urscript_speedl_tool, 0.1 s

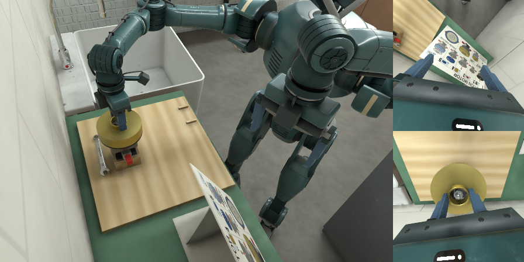R -182 638 590, 1 100 0, 55 0 -83, 46. L 189 427 360, 0 100 0, 75 0 -66, 110. Base. Camera 839, 5 75 66, 100 -6 0

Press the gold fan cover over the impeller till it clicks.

speedl(in_tool([0.000, 0.000, 0.000, 0.00, 0.00, 0.00]), a=5) # right
rq_move(171) # right
speedl(in_tool([0.000, 0.000, 0.000, 0.00, 0.00, 0.00]), a=5) # left
rq_move(0) # left
set_base([0.000, 0.000, 0.00])
